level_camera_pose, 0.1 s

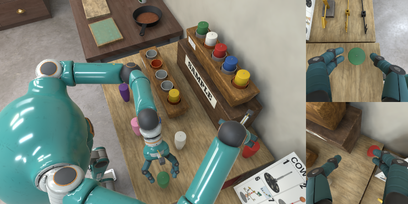R 266 733 350, 37 82 43, 76 -1 -65, 77, tips 0 -48 146, 12 46 147, -12 46 147. L -9 810 217, 17 82 -54, -96 1 -29, 63, tips 0 41 145, 12 -40 146, -12 -40 147. Base. Camera 934, -5 83 55, 100 5 0
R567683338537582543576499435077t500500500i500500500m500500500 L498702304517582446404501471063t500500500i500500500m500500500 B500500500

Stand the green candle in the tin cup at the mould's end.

Rm500501500 L498707304517582446404500471055t500495500i500505500m500505500
